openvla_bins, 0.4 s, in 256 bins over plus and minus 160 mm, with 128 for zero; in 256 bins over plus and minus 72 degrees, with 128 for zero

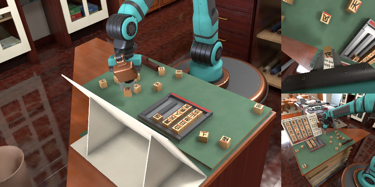R -48 -22 1119, 7 90 44, 99 -1 -14, 25. Camera 1430, -9 -81 -58

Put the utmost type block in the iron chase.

151 137 111 122 78 92 0
